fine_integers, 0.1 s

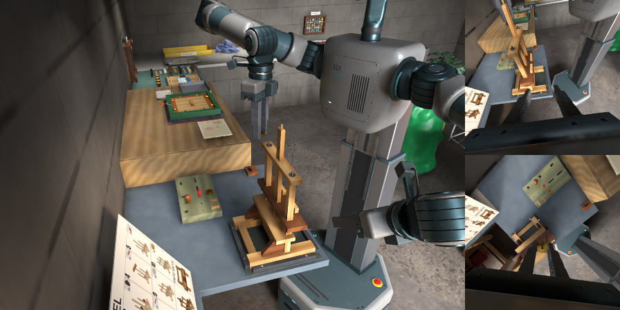R 516 -12 352, 0 1 -100, -94 -35 0, 26. L 531 335 267, -27 -70 -66, -94 35 0, 60. Base. Camera 1054 623 759, -49 -71 -50, -81 58 -3
51631,-1214,35192,-25757,17853,75,2636,53120,33492,26736,13536,-19440,6094,5960,0,0,0

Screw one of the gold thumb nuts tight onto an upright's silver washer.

49306,517,34113,-26354,17146,-8,0,53151,33462,26740,13544,-19446,6090,5960,-10,-5,-1
